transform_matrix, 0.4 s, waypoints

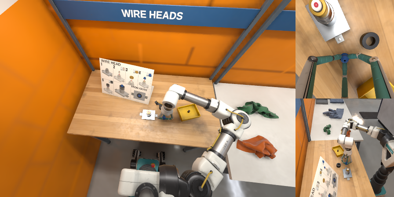R 437 -99 17, -1 0 -100, 55 -84 0, 19, tips 0 -16 199, 14 8 199, -13 7 199. Base. Head 5 62. Camera 126 -1 904, 46 4 -88, 9 -100 0
matrix: 0.838 0.546 -0.005 0.437 0.546 -0.838 0.002 -0.099 -0.003 -0.005 -1.000 0.017; gripper: 0.019; thumb: 0.000 -0.016 0.199; index: 0.014 0.008 0.199; middle: -0.013 0.007 0.199
base: 0.000 0.000 0.000
head: 0.085 1.083

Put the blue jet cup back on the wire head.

matrix: 0.838 0.546 -0.005 0.438 0.546 -0.838 0.002 -0.090 -0.003 -0.004 -1.000 0.065; gripper: 0.004; thumb: 0.000 -0.009 0.197; index: 0.002 0.002 0.195; middle: -0.001 0.000 0.195
